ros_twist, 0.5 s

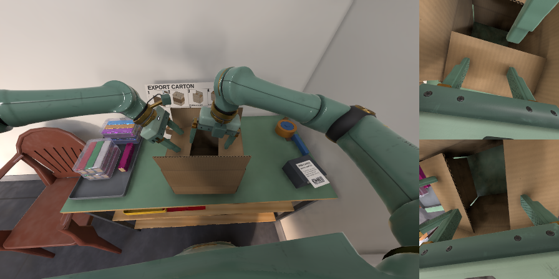R 419 -45 268, 4 26 -96, -13 -96 -26, 110. L 457 63 249, -8 -58 -81, -99 13 1, 70. Base. Head -7 50. Camera 127 -10 631, 64 -8 -77, -12 -99 0

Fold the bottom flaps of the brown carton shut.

right_twist: {linear: {x: 0.003, y: 0.020, z: -0.062}, angular: {x: -0.50, y: 0.07, z: -0.01}}
right_gripper: {position: 0.110}
left_twist: {linear: {x: 0.003, y: 0.002, z: 0.017}, angular: {x: 0.00, y: 0.00, z: 0.00}}
left_gripper: {position: 0.030}
cmd_vel: {linear: {x: 0.000, y: 0.000}, angular: {z: 0.000}}
head: {pan: 0.00, tilt: 0.00}
